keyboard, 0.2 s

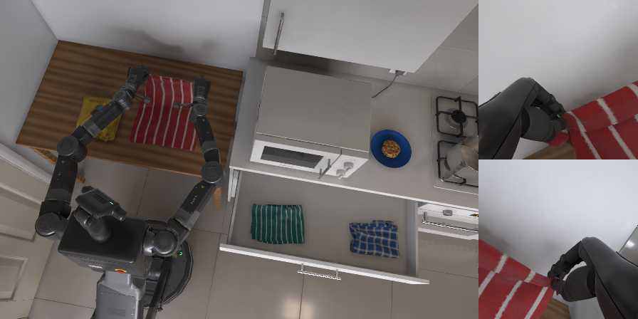R -123 1473 922, -3 75 66, 12 -66 74, 0, tips 12 39 124, 23 49 125, 5 55 126, -10 43 56, -22 42 51. L -380 1472 964, 24 75 62, -12 66 -74, 0, tips 15 -39 124, 21 -52 126, 3 -52 126, -13 -47 122, -28 -49 109. Base. Camera 2441, 5 94 34, 100 -5 0

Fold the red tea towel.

R> a3 r7 s14 L> a4 r6 s14
